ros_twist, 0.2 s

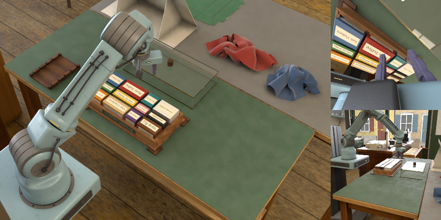R 575 48 124, 0 0 -100, 76 -65 0, 44. Base. Camera -266 -661 1219, 53 37 -76, 60 -80 3

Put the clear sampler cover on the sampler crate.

twist: {linear: {x: 0.105, y: -0.002, z: 0.000}, angular: {x: 0.00, y: 0.01, z: -0.69}}
gripper: {position: 0.044}
cmd_vel: {linear: {x: 0.000, y: 0.000}, angular: {z: 0.00}}
